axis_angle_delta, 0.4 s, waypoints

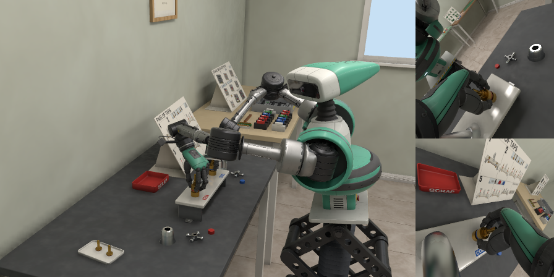R 488 -104 110, 0 0 -100, 68 -73 0, 26, tips 15 26 124, 24 68 125, 7 66 125, -10 40 66, -21 39 60. L 493 108 111, 1 0 -100, 90 -44 1, 26, tips 15 -27 125, 24 -66 126, 7 -70 126, -10 -40 66, -21 -40 60. Base. Camera -2 1510 812, 29 -90 -33, -95 -31 2

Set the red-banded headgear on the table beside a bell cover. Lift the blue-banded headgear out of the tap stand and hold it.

right position: 0.0 0.0 0.1; rotation: 0.00 0.01 1.00 13.6; gripper: 0.6; thumb: 0.5 3.9 -1.7; index: -0.3 -2.1 -0.7; middle: -0.1 -1.9 -0.9; ring: 0.0 0.0 -0.3; little: 0.0 0.0 -0.3
left position: -0.1 0.0 0.1; rotation: 0.00 0.00 1.00 34.1; gripper: 0.7; thumb: 0.2 -2.0 -0.7; index: -0.2 1.3 -0.4; middle: -0.1 1.3 -0.4; ring: 0.0 0.0 -0.3; little: 0.0 0.0 -0.3
base: 0.0 0.0 0.0
